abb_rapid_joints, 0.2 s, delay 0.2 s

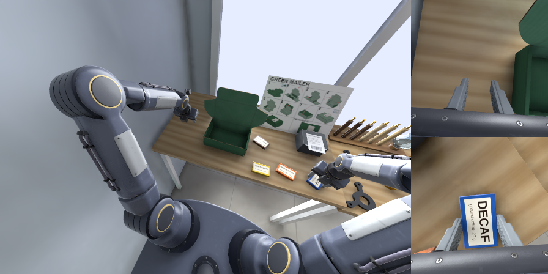R joints 13 28 -16 106 -25 28 27, 447 -408 798, 18 -11 -98, -55 -84 0, 55. L joints 0 22 -6 104 -29 30 13, 536 279 901, 43 1 -90, 1 -100 0, 35. Torso joints 440. Base. Camera 44 24 1446, 58 20 -79, 32 -95 0
T_ROB_R: MoveAbsJ [12.8,27.9,-15.6,106.2,-25.4,27.7,26.6], vmax, fine, tool0;
T_ROB_R: g_MoveTo 54.6;
T_ROB_L: MoveAbsJ [0.4,22.1,-5.8,103.5,-29.2,29.5,13.2], vmax, fine, tool0;
T_ROB_L: g_MoveTo 34.8;
Set_torso [439.6];
Set_base [0.0,0.0,0.0];

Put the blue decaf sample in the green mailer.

T_ROB_R: MoveAbsJ [12.4,25.1,-14.6,105.8,-25.5,31.1,26.4], vmax, fine, tool0;
T_ROB_R: g_MoveTo 52.4;
T_ROB_L: MoveAbsJ [0.4,22.1,-5.8,103.6,-29.2,29.5,13.2], vmax, fine, tool0;
